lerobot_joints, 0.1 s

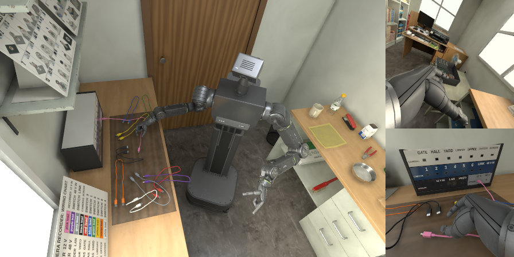R joints -39 1 60 118 38 -42 52, 198 -570 88, 69 2 -73, 3 -100 0, 12, tips 12 22 104, 13 57 105, 6 37 62, -8 34 55, -17 33 50. L joints -2 47 -21 128 3 -43 125, 500 181 201, 56 -74 -37, -76 -64 11, 61, tips 13 11 103, 13 -88 104, 5 -37 62, -8 -34 56, -18 -32 50. Torso joints 809. Base. Camera 1027 -56 1282, -64 -12 -76, -27 96 8
{"right_j1.pos": -38.9, "right_j2.pos": 1.3, "right_j3.pos": 60.5, "right_j4.pos": 117.8, "right_j5.pos": 38.2, "right_j6.pos": -41.5, "right_j7.pos": 52.3, "right_grip.pos": 15, "right_thumb_x.pos": 12.1, "right_thumb_y.pos": 22.4, "right_thumb_z.pos": 104.1, "right_index_x.pos": 12.9, "right_index_y.pos": 56.8, "right_index_z.pos": 105.0, "right_middle_x.pos": 5.6, "right_middle_y.pos": 36.9, "right_middle_z.pos": 62.1, "right_ring_x.pos": -8.1, "right_ring_y.pos": 33.9, "right_ring_z.pos": 55.2, "right_little_x.pos": -17.5, "right_little_y.pos": 33.2, "right_little_z.pos": 50.0, "left_j1.pos": -1.6, "left_j2.pos": 46.8, "left_j3.pos": -21.0, "left_j4.pos": 128.0, "left_j5.pos": 2.8, "left_j6.pos": -42.6, "left_j7.pos": 124.9, "left_grip.pos": 75, "left_thumb_x.pos": 12.7, "left_thumb_y.pos": 10.6, "left_thumb_z.pos": 103.2, "left_index_x.pos": 13.1, "left_index_y.pos": -88.3, "left_index_z.pos": 104.1, "left_middle_x.pos": 4.7, "left_middle_y.pos": -37.0, "left_middle_z.pos": 62.1, "left_ring_x.pos": -8.5, "left_ring_y.pos": -33.8, "left_ring_z.pos": 55.6, "left_little_x.pos": -18.3, "left_little_y.pos": -32.4, "left_little_z.pos": 50.3, "t1.pos": 808.5, "forward.pos": 0.0, "left.pos": 0.0, "turn_left.pos": 0.0}

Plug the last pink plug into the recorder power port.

{"right_j1.pos": -41.5, "right_j2.pos": 2.7, "right_j3.pos": 56.8, "right_j4.pos": 112.2, "right_j5.pos": 45.0, "right_j6.pos": -34.3, "right_j7.pos": 45.9, "right_grip.pos": 14, "right_thumb_x.pos": 12.3, "right_thumb_y.pos": 23.0, "right_thumb_z.pos": 104.1, "right_index_x.pos": 12.3, "right_index_y.pos": 56.8, "right_index_z.pos": 104.9, "right_middle_x.pos": 5.5, "right_middle_y.pos": 37.0, "right_middle_z.pos": 61.8, "right_ring_x.pos": -8.1, "right_ring_y.pos": 33.8, "right_ring_z.pos": 55.2, "right_little_x.pos": -17.3, "right_little_y.pos": 33.2, "right_little_z.pos": 50.1, "left_j1.pos": -1.6, "left_j2.pos": 46.8, "left_j3.pos": -21.0, "left_j4.pos": 128.0, "left_j5.pos": 2.8, "left_j6.pos": -42.7, "left_j7.pos": 124.9, "left_grip.pos": 75, "left_thumb_x.pos": 12.6, "left_thumb_y.pos": 10.3, "left_thumb_z.pos": 103.3, "left_index_x.pos": 13.3, "left_index_y.pos": -89.1, "left_index_z.pos": 104.2, "left_middle_x.pos": 4.7, "left_middle_y.pos": -36.9, "left_middle_z.pos": 62.0, "left_ring_x.pos": -8.5, "left_ring_y.pos": -34.2, "left_ring_z.pos": 55.5, "left_little_x.pos": -18.1, "left_little_y.pos": -32.2, "left_little_z.pos": 50.5, "t1.pos": 808.5, "forward.pos": -0.1, "left.pos": -0.1, "turn_left.pos": 0.0}
